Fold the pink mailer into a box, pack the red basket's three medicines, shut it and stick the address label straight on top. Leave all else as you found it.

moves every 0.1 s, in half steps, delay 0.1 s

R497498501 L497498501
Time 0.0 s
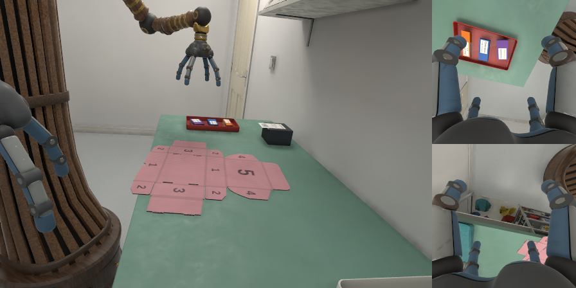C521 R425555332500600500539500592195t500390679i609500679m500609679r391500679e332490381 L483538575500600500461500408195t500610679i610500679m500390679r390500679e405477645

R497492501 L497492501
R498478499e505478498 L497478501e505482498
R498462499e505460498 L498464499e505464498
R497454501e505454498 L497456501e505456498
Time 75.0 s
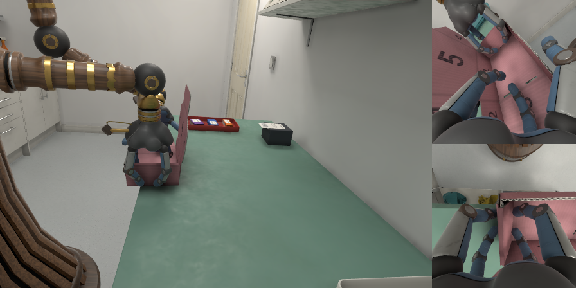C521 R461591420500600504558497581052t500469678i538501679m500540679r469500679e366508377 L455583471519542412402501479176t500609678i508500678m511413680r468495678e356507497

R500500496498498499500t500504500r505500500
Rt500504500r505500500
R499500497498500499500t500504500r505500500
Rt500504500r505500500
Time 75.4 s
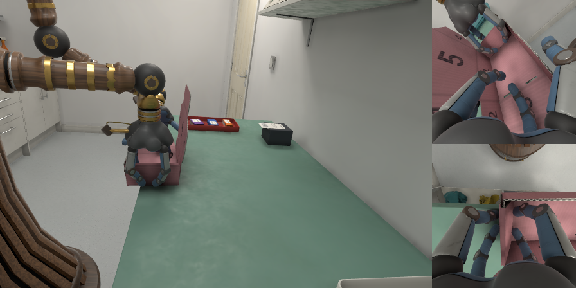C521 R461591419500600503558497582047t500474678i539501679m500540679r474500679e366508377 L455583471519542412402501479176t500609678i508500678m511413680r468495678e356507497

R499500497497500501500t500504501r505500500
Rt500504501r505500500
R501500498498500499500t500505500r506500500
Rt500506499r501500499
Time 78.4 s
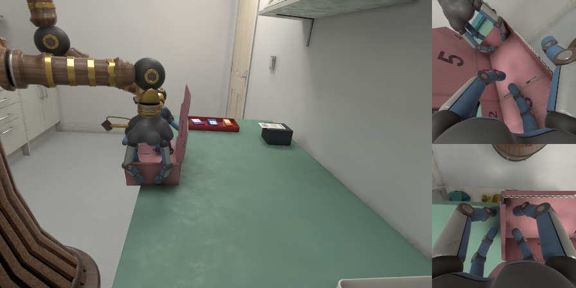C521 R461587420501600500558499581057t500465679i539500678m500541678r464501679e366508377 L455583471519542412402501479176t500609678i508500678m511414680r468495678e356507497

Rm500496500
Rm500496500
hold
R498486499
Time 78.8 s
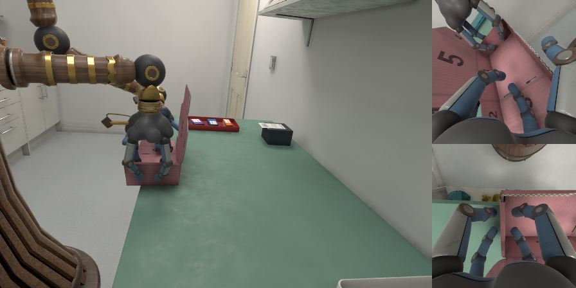C521 R461586420501600500558500581053t500465679i536500678m500537678r465500679e366508377 L455583471519542412402501479176t500609678i508500678m511414680r468495678e356507497

R498450499
R500426496m500499500
R503440488
R504468480
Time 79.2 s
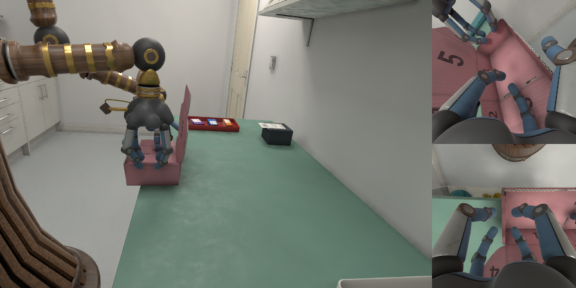C521 R461575419501600500558499581051t500465679i536500678m500536679r465500679e365508377 L455583471519542412402501479176t500609678i508500678m511414680r468495678e356507497

R504490474499500502500
R505504472
R503518482
R500526496
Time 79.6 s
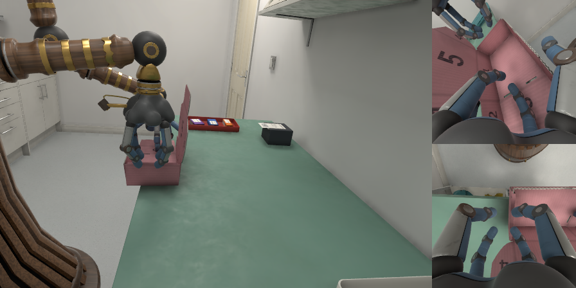C521 R462573413500600500558500581051t500465679i536500678m500535679r465500679e365508377 L455583471519543412402501479176t500609678i508500678m511414680r468495678e356507497

R497522501
R498522499m500501501
R498526499i500501502
R497528497m501502502
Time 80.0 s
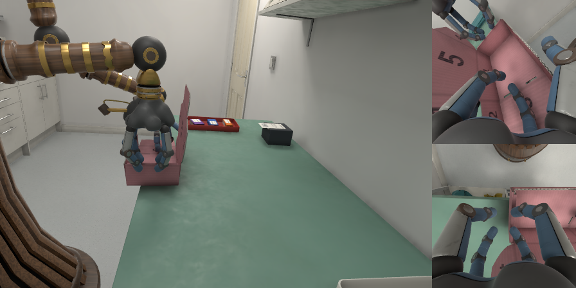C521 R462576414500600501558499582049t500465679i535498677m499533677r465500679e365508377 L455583471519542411402501479176t500609678i508500678m511413680r468495678e357507497

Ri500503503m501503503 Lt500497501r494506501
R498518495m502504503 Lm501507500r489512502
R498492495 Lm502508500r487513502
R498474506i501503503m502504503 Lm502509500r487513501
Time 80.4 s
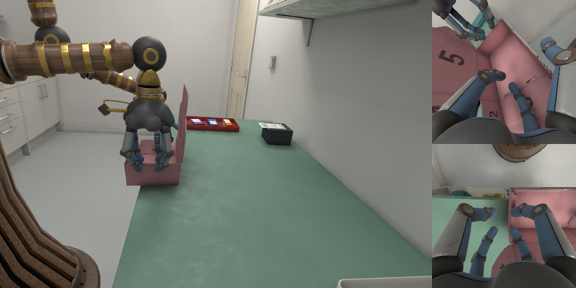C521 R462576413500600502558499581050t500465679i535500678m499534678r465500679e365508377 L456583472519542411402502480171t500607678i508500678m511416680r470500678e357507497

R495474530i500501501m501501501 Lm502507500
R486484557i500499499m500499499 Lr487502502
R483494581
R483502586
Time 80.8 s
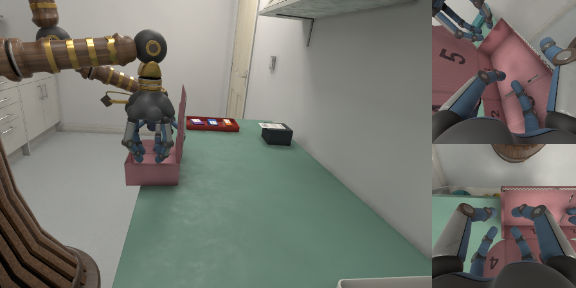C521 R461572422500600500558500581052t500465679i535501680m501536680r465500679e366508377 L456583472519542411402502480166t500606678i508500678m511421680r470506677e358507497

R489520560m499500500
R495544530
R496574511
R497590503 L489514496
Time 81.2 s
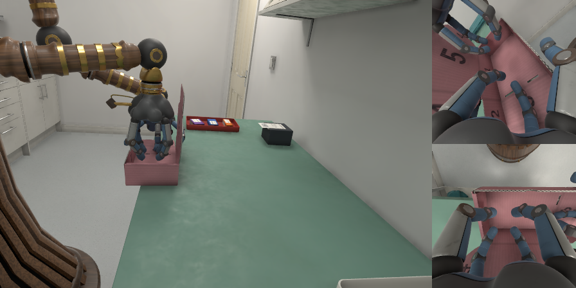C521 R459579434500600499558501581051t500465679i535500679m500536679r465500679e370507379 L456583472518542411402502481166t500606678i508500678m512421680r469505677e358507497

R498576499
R499554497
R500536496
R499532491
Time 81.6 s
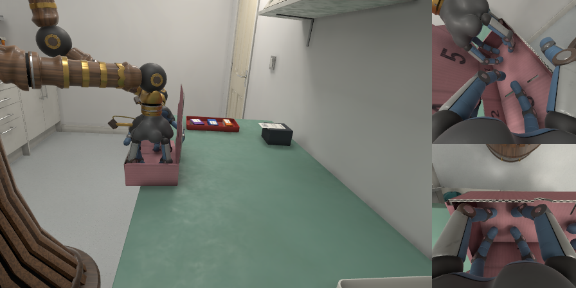C521 R459592435500600499558501581049t500465679i535499678m500534678r465500679e372507380 L456583472518542411402502481166t500606678i508500678m511421680r469505677e358507497

R497532490m500501501
Ri500502501
Rm500502501
Rr499500501
Rt500499501i500503502m500502502 Lt500509498m500490500r508496501
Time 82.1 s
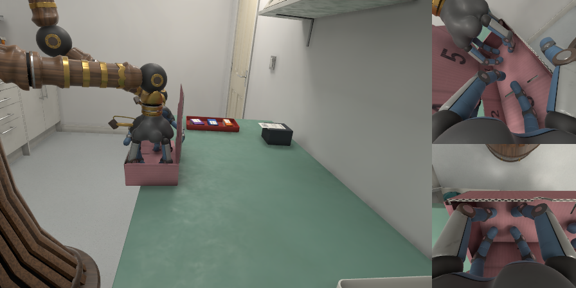C521 R459593435500600499558501581049t500465678i535499678m500534678r465500678e373507380 L456583472518542411402502481167t500606678i508500678m511420680r469504677e359507497

Rt500501500i500502501m500501501r501500500 Lt500525488m500481497r508494501
Rt500504499i495502499m500496499r505500499 Lt500529485m499480497
Rt500507498i491501497m500491497r510500497 Lt500526484m499480496r503498500
Lt500517489m499480494r502498500
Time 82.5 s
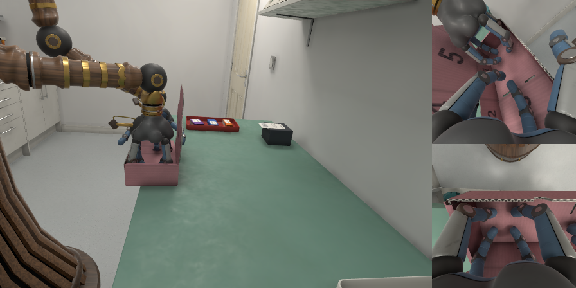C521 R459593435500600499558501581049t500465678i535499678m500534678r466500678e373507380 L455585472518540410402501480195t500628669i508500678m511405678r478499678e359507497

Rm500494498r506500498 Lt500512491m499481493r503497500
Rt500502500i499500500m500500501r499500500 Lt500509493m499481492r503497500
Rt500500501i503500501m500503502r496500501 Lm499486494r504497500
Rt500499501i504500502m500505503r495500502 Lt500502498m500490496r504497500
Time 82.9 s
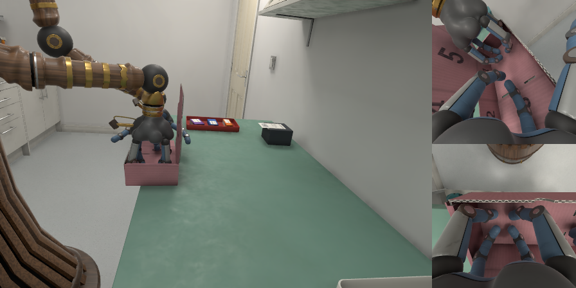C521 R458593435498600496559504581037t500469677i527500675m500526675r474500675e374507381 L454585471519539410402501480195t500648656i508500678m510383671r483496677e359507497

Rt500498501i505500502m500506503r495500502 Lt500498501m499492497r504498500
Ri505500502r495500502 Lt500499501m495491496r503498499
Ri506500502m500507503 Lt500501499m493490495r502499499
Rt500498502i506500503r494500503 Lm493490494
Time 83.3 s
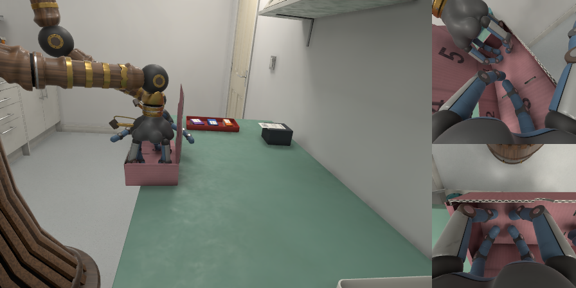C521 R458593435498600496559504581038t500468677i528500675m500526675r473500676e374507381 L455585471519537409402500480195t500648655i508500678m509370667r487493677e360507497

Rm500508504 L500492506m495493496
L495472535m497496497
L490458558
Rt500497501 L488462564
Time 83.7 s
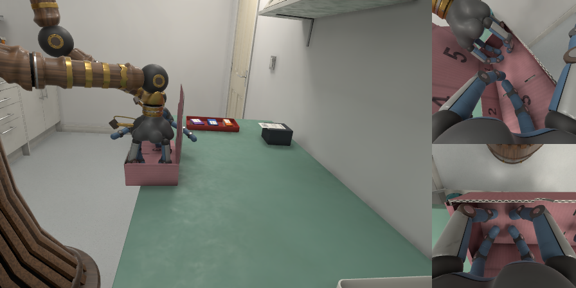C521 R458593435498600497559504581039t500468677i529500676m500527675r472500676e374507381 L454582475519538409402500480195t500650653i508500678m501360661r487492677e359507497

Ri506500502 L489472560506500502500
Rr494500502 L493482555518504503500
L495488552530506505500
Rt500499501i505501502m500506503r495501502 L495492545536504508500
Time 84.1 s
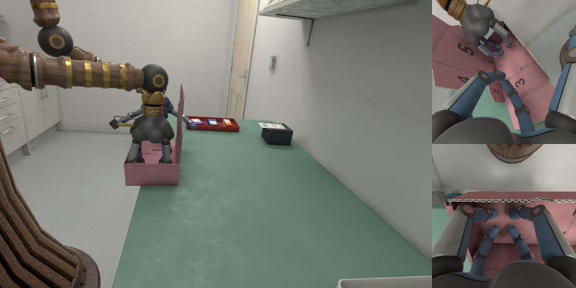C521 R459593435499600497559503581040t500467677i529499676m500527675r472499676e374507381 L452576489518544412402501480195t500650653i508500678m501360661r487492677e358507499

Rt500500501i502501502m500504502r498501501 L495496541536506506500
Rt500502500i500501501m500502501r500501500 L496500537532514502500
L497504533529520498500
Rt500501500i501501501m500503502r499501501 L501508530527522496500
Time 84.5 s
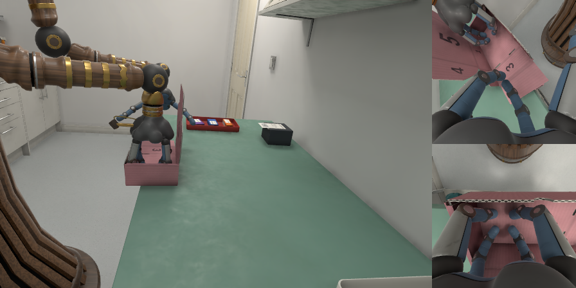C521 R458593435499600497559503581040t500468677i529499676m500527675r471499676e374507381 L450576500511565425401502487195t500650653i508500678m500360661r487492677e357507499

L499508530526526495500
Ri502501501 L497508529524528494500
Rt500500501m500504502r498501501 L498508527524526494500
Ri502501502 L500508526526526495500
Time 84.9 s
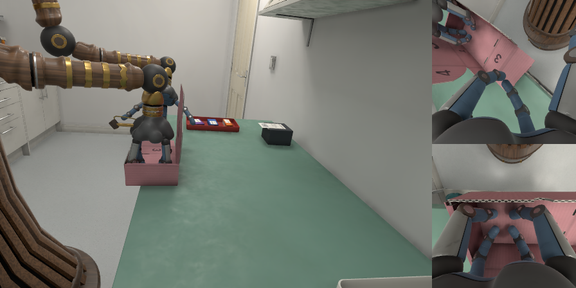C521 R458593435499600497559503581040t500468677i529499676m500527675r471499676e374507381 L450578508501578438400507507195t500650653i508500678m500360661r487492677e361506499

Ri503501502 L500506526526526495500
Rt500499501r497500502 L501504524526526495500
Rm500505503 L502504522526526495500
Ri504500502m500506503r496500502 L503504520526528495500
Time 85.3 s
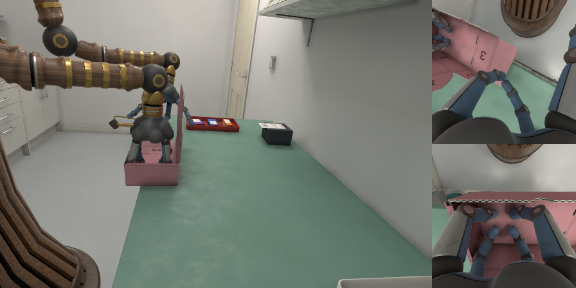C521 R458593435499600497559503581040t500468677i529500676m500527675r471500676e374507381 L449580515494589454404508528195t500650653i508500678m500360661r487492677e363506498

Rt500498501 L505504521526526495500
Ri505501502r495500502 L505502519526526495500
L507502516524526494500
L507502514524526494500
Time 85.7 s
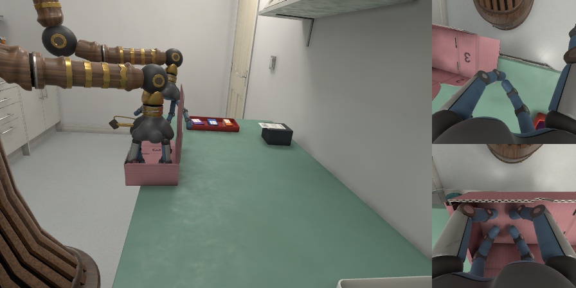C521 R458593435499600497559503581040t500468677i529499676m500527675r471499676e374507381 L450581521490596474413504549195t500650653i508500678m500360661r487492677e362506497

Rt500499501i504501502m500505503r496501502 L508502512526526495500
Ri503501502m500505502r497501501 L508500507526526495500
Rt500500501 L507502503524526494500
L509508488519524495500
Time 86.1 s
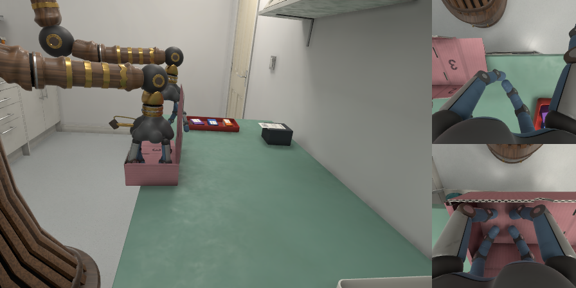C521 R458593435499600497559503581040t500468677i529499676m500527675r471499676e374507381 L452582525490599494425496566195t500650653i508500678m500360661r487492677e360506496

Ri502501502m500504503r498500502 L506516474513518499500
L497524460510514502500
Ri503500502 L481522456506510502500
Rt500499501m500505503r497500502 L451510466
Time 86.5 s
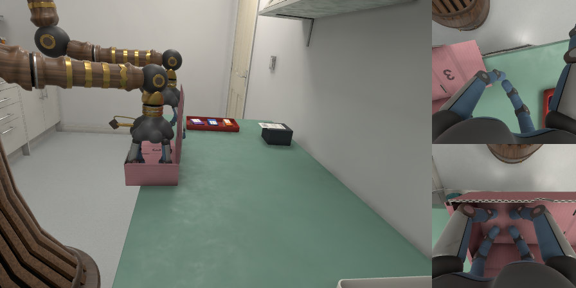C521 R458593435499600497559503581040t500468677i529500676m500527675r471500676e374507381 L453585521491599507436489576195t500650653i508500678m500360661r487492677e357507495

Ri504501502r496500502 L429498474500502500500
Rt500498501m500506503 L434496461500504500500
Ri505501502 L456498444500506500500m500498499
Rm500507503r495500502 L489500431499508502500m501498499
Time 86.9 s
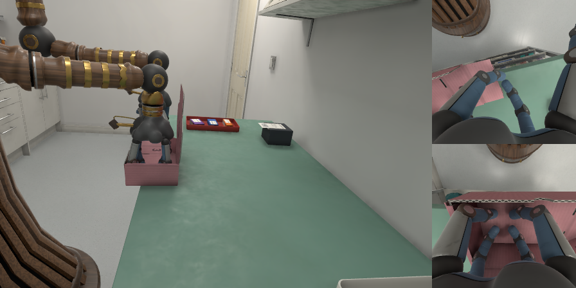C521 R458593435499600497559503581040t500468677i529499676m500527676r471500676e373507381 L440586513492599508438488578195t500650653i508500678m499360661r487492677e343508495

L514500426499508502500
L530500435500506500500m502499499
L538502448500506500500m503500500
L546500465m502501500
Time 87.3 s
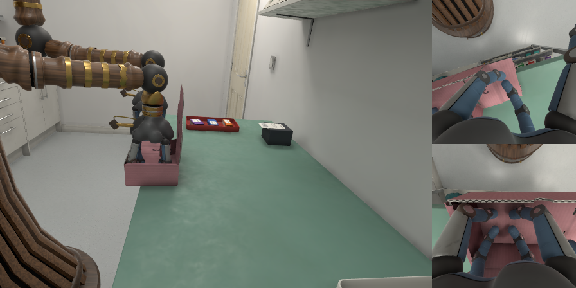C521 R458593435499600497559503581040t500468677i529499676m500527676r471499676e374507381 L441586499492599509442488580195t500650653i508500678m500360661r487492677e344508494

L545500479m501501501
L525500491m498502501
Lm496500500
Lm494500499
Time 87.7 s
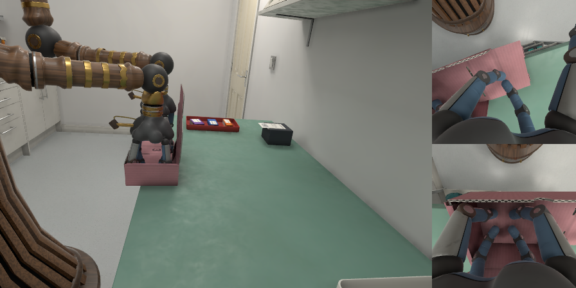C521 R459593435499600497559503581040t500468677i529499676m500527675r471499676e373507381 L450586493492599509443488581195t500650653i508500678m502362662r487492677e352508492

Lm493498499
L496496499m495497498
L473478504m499496497
L443458514498498499500m503496497
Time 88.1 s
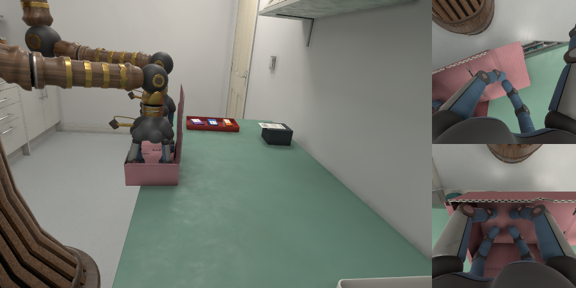C521 R459593435499600497559503581040t500468677i529499676m500527675r471499676e374507381 L449586494492599509444488582195t500650653i508500678m496362662r487492677e352508492

Rr496501502 L422454527498496499500m508497498
Rt500499501i504501502m500506503 L415460540496496499500m507499500
L412474547496494499500m502501501
L408488547498494499500m498502501
